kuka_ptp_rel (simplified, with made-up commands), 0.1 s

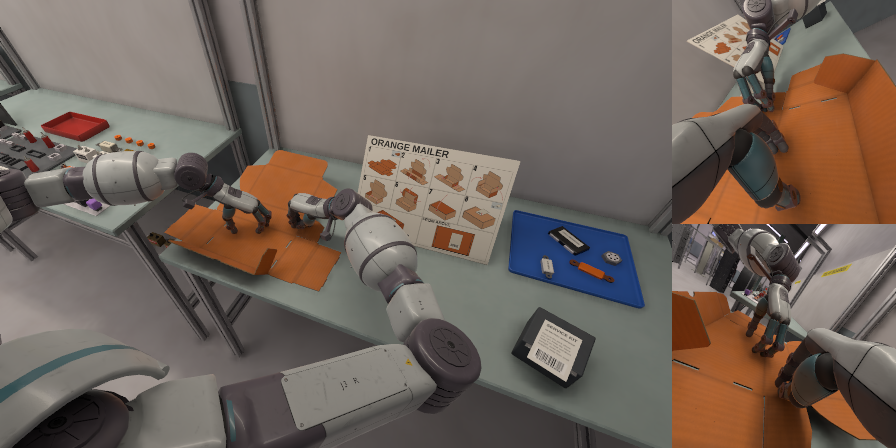R joints 86 44 -68 90 115 -42 -58, 763 -48 36, 10 41 -91, 21 88 42, 0, tips 19 52 152, 30 63 154, 6 63 154. L joints 95 49 -79 105 78 -51 -10, 702 97 21, 0 1 -100, -46 89 1, 63, tips 19 -9 153, 29 -87 152, 6 -96 153. Torso joints 410. Base. Camera 133 -469 772, 65 29 -71, 38 -92 -3

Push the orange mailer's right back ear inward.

R: PTP_REL {A1 0.07, A2 0.18, A3 -0.01, A4 0.32, A5 -0.07, A6 0.03, A7 0.25}
R: SET_thumb({thumb_x -0.6, thumb_y -5.8, thumb_z 1.9})
R: SET_index({index_x 0.8, index_y 4.0, index_z 1.7})
R: SET_middle({middle_x 0.0, middle_y 2.1, middle_z 0.6})
L: GRIP(66.1)
